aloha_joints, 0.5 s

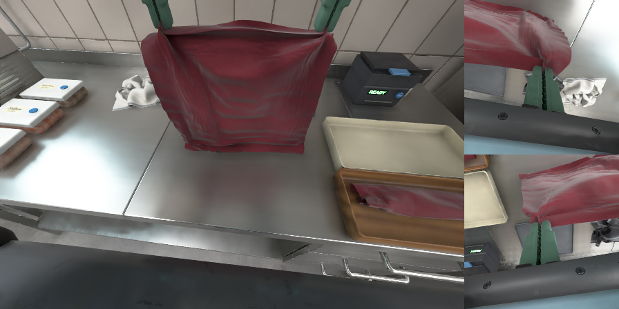R joints 148 21 -79 83 108 -110 63, 497 -93 324, 15 2 -99, -7 100 1, 2. L joints 151 28 -82 88 -69 109 -113, 487 136 324, 15 0 -99, -5 100 0, 2. Torso joints 380. Base. Head 6 53. Camera 198 7 394, 60 6 -79, 10 -100 0
[2.637, 0.490, -1.431, 1.532, -1.203, 1.909, -1.965, 0.02, 2.589, 0.375, -1.371, 1.445, 1.889, -1.913, 1.098, 0.02, 0.380, 0.000, 0.000, 0.000, 0.098, 0.918]

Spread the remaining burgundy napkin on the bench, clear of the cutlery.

[2.677, 0.510, -1.441, 1.572, -1.085, 1.933, -1.949, 0.00, 2.667, 0.401, -1.425, 1.519, 2.047, -1.910, 1.207, 0.00, 0.380, 0.000, 0.000, 0.000, 0.096, 0.918]
